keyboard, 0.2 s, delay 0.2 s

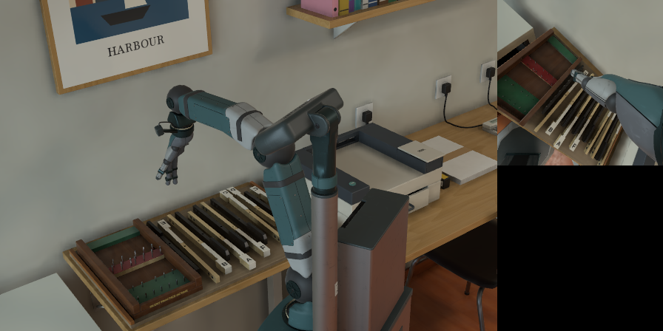R -227 962 1760, 27 86 -44, -48 51 71, 31, tips 69 88 87, 32 129 111, 6 139 115. Base. Camera 1233, -2 47 88, 100 5 0

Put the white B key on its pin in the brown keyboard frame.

> d3 f30 w2 k1 l1
